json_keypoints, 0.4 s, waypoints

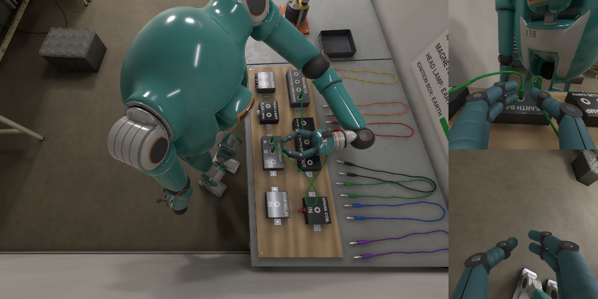R -127 -315 360, -67 7 -74, -38 82 43, 17, tips 0 -18 145, 12 16 146, -12 16 146. L 331 37 877, -85 -49 -19, -50 87 0, 18, tips 0 18 146, 12 -17 147, -12 -16 146. Base. Camera 314 -301 1580, -22 29 -93, 87 50 -5
{"right": {"points": [-47.4, -323.9, 448.6, -120.3, -330.0, 351.8, -134.3, -299.9, 367.4], "thumb": [0.0, -17.6, 145.4], "index": [11.5, 16.2, 146.5], "middle": [-11.5, 16.2, 146.5]}, "left": {"points": [432.9, 96.1, 900.3, 321.3, 53.7, 877.4, 340.5, 20.7, 877.3], "thumb": [0.0, 18.3, 145.6], "index": [11.5, -17.4, 146.7], "middle": [-11.5, -16.4, 146.4]}, "base": [0.0, 0.0, 0.000]}

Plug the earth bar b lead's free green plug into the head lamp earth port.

{"right": {"points": [-48.1, -323.9, 448.8, -121.1, -330.1, 352.0, -135.1, -299.9, 367.6], "thumb": [0.0, -17.5, 145.4], "index": [11.5, 16.0, 147.0], "middle": [-11.5, 16.0, 147.0]}, "left": {"points": [459.6, 116.5, 980.0, 358.5, 79.2, 924.0, 380.3, 50.0, 916.3], "thumb": [0.0, 17.3, 146.2], "index": [11.5, -16.7, 146.9], "middle": [-11.5, -16.6, 146.3]}, "base": [0.0, -0.1, 0.000]}
